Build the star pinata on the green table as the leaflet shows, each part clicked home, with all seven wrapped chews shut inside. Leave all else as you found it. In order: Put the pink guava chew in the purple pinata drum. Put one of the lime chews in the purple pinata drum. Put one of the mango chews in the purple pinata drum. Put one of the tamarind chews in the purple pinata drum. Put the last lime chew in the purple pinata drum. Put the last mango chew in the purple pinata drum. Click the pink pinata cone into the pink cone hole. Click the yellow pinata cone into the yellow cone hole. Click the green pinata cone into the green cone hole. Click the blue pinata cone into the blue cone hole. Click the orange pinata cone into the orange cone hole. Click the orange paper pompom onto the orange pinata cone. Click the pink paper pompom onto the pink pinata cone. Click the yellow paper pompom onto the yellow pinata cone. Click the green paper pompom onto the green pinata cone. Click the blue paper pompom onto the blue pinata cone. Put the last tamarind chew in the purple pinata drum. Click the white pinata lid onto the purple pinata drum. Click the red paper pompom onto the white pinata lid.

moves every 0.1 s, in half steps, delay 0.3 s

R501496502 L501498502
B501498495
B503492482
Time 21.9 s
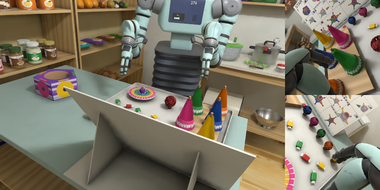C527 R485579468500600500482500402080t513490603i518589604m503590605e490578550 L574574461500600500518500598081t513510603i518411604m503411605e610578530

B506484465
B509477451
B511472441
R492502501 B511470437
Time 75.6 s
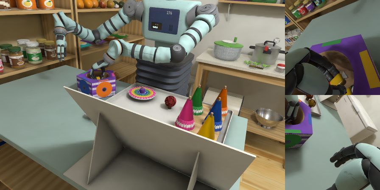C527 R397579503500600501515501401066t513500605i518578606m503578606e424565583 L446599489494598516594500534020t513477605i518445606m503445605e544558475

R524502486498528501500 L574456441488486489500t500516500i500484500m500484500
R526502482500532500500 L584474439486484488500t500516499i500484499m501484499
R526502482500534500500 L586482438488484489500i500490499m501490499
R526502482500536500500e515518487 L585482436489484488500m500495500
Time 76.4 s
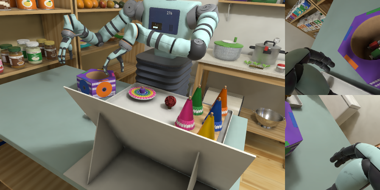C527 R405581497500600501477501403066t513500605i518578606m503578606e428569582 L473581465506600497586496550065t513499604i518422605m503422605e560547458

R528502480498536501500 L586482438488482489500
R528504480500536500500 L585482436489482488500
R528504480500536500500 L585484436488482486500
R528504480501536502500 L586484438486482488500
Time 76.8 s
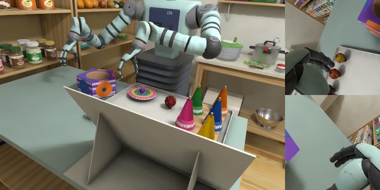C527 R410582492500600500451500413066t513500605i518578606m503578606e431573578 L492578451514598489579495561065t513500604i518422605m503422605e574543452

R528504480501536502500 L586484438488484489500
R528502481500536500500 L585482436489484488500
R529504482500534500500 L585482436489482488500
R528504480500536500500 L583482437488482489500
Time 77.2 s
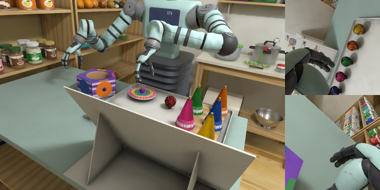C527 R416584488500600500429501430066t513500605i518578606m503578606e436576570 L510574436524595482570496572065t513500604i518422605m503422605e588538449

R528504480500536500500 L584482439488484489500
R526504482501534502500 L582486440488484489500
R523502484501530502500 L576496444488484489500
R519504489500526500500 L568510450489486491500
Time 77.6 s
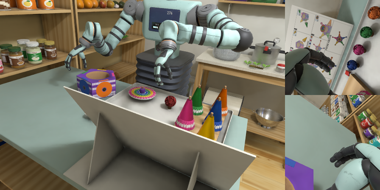C527 R422586483501600500412501452066t513500605i518578606m503578606e445579560 L529571422534591478560497580065t513500604i518422605m503422605e601533449

R514510492500518500500 L544528469494492495500
R508516497501510502500 L519536489498498497500
R502512499498506501500 L504522499
L500506503
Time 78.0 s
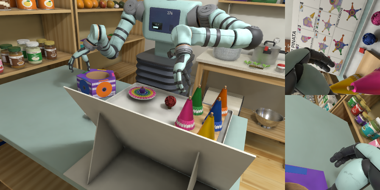C527 R426587480501600500404501471066t513500605i518578606m503578606e455581551 L544571410542587475551500586065t513500604i518422605m503422605e611530452

R500498503500500500500 L498498504
hold
hold
hold
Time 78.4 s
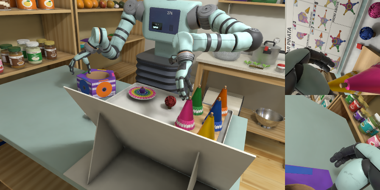C527 R427590479500600500403500476066t513500605i518578606m503578606e456581550 L546577408544586475550499586065t513500604i518422605m503422605e612533453

R498498504 L498496504
L496496505
hold
hold
hold
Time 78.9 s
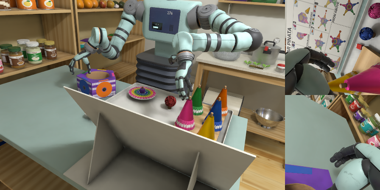C527 R427590479500600500403500476066t513500605i518578606m503578606e456581550 L546577409544586475550500586065t513500604i518422605m503422605e612533453

R501508504t500503500i500496500m500496500 L503508500t500494500i500507500m500505500
R501522504 L504522499
R500526503t500503500i500496500m500496500 L504532499498500501500t500494500i500507500m500505500
R500526503t500503500i500496500m500495500 L507536500t500494500i500506500m500505500
R500524503i500496500m500495500 L507536500t500495500i500506500m500505500
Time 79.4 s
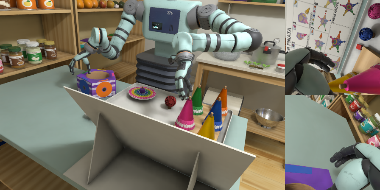C527 R427591479500600500403500476064t513500605i518577606m503578606e456581551 L546578409544586475550500586063t513499604i518424605m503423605e612533453

R500516503t500503500i500496500m500495500 L507536500500498500500t500495500i500505500m500505500
R500506503t500503500i500496500m500494500 L506532501t500495500i500505500m500505500
R500500503i500495500m500494500 L501526502i500505500m500505500
Rt500503500i500495500m500494500 L501520502t500496500i500504500m500505500
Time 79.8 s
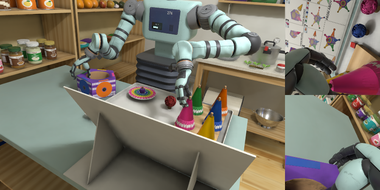C527 R427597479500600500403500476055t513504605i518572606m503571606e455582553 L547586408543587475550500586048t513491604i518432605m503430605e613537454

Rt500503500i500495500m500494500 L500514503t500496500i500504500m500505500
Rt500503500i500495500m500494500 L500506503t500501500i500499500m500505500
Rt500503500i500494500m500499499 Lm500505500
R501498502t500504500i500494500 Lt501497500i500501500m500499500
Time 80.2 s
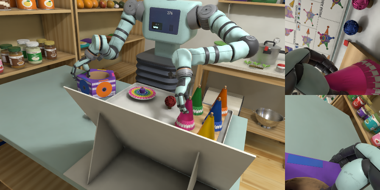C527 R427598479500600500403500476046t513507605i518566606m503565606e455582554 L548592408544587475549500587038t513487604i518438605m504436605e612540455

Rt500504500i500496500 Lt501492500i500505500m500500499
Rt500500499i500498500m500499500 Lt501490499
Rt500504500i499495499m500498500 Lm500502499
Rt500506499i499494498m500497499 Lt501492499m500502500
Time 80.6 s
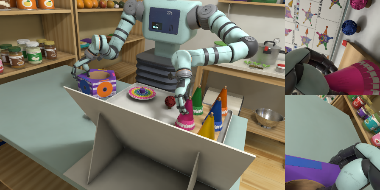C527 R427598479500600500403500476038t513511605i518560606m503562605e455582554 L548594408543587475550500587038t512488604i518437605m503439605e612541455

Rt500508499i499494498m500497499 Lt501493499
R498496504t501506500i500495499m500498500 L501496502i499505499
R486496508500506500500e487496502 L501488502
R470496513500512500500 L501478502
R451496520500518500500 L500464503
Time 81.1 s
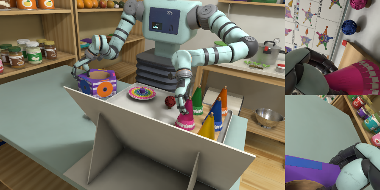C527 R427598479500600500403500476036t512511604i518559605m503560605e455582554 L548594408543587475550500587037t512487604i518437606m503438605e612541455

R436496528498524501500 L498454504500500503500e503474493
R431498531498526501500 L495450506503498505500
R431498531500526500500 L491454509508496511500
R434498531501526502500e477484499 L483468514514494520500
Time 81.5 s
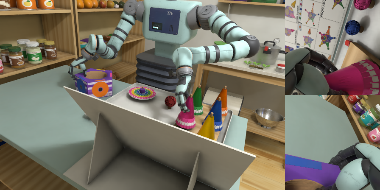C527 R420598481501600500401501484036t513511605i518559605m503560605e452582555 L548590408543587475550500587037t512487604i517437605m503438605e613539454

R436498530501526502500e476482500 L474484518517492525500
R436498530500526500500e476482497 L459492529518492526500
R437498529498526501500e477484494 L447496539518492529500
R437498529500526503500e477482494 L436498548519490531500
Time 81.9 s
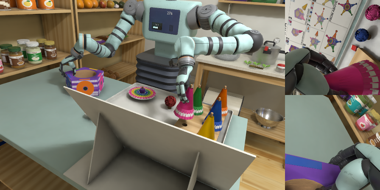C527 R405598488500600500400500504036t513511605i518559605m503560605e448580555 L546581409536592481547499588037t512487604i517437605m503438605e614534453

R439498528501526502500e477480492 L427498553521490529500
R451498524500522500500e481480494 L424500556520492528500t499493499i500505499
R468498517500514500500 L423502557520492528500
R484498511t499507499 L424500558521492529500
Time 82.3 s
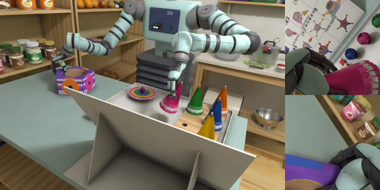C527 R391598494500600500403500524036t513511605i518559605m503560605e443576554 L534581418516599497542496591037t512487604i517437605m503438605e611536453

R495498506500502503500 L424500558519492531500
L423502557518490529500
L423502557520490528500
L424502558518492529500
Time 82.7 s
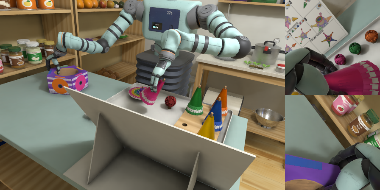C527 R383598497501600500406501535036t513511605i518558605m503560605e440573553 L516582430494599513537490592036t511487604i518437605m503438605e602541452

L424502558519492531500
L424502558519492531500
L424504558519490531500t502493499
R501498502 L424504558521490529500
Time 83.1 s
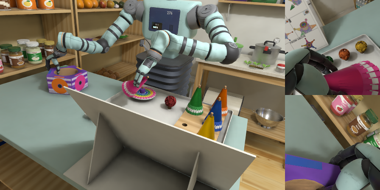C527 R383598498500600500406500535036t513511605i518558605m503560605e440573554 L498583443472593525533485593036t511487604i518437605m503438605e592549454

L425506557520492528500
Rt500508499m500498499 L429510552518492529500
L435518550519490531500
Ri500495499 L447532542519490531500
